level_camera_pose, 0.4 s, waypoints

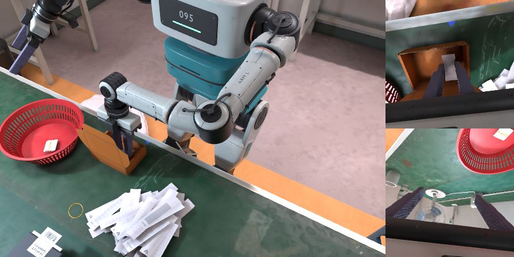R -559 609 857, -69 70 -20, 28 1 -96, 128. L -231 839 659, -5 100 -9, 86 0 -50, 27. Base. Camera 881, -1 74 67, 100 1 0
R360652464431570480528501404128 L442710415495600491586500450027 B500500500

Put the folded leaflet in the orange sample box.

L442716414495600491586500449040 B499500500
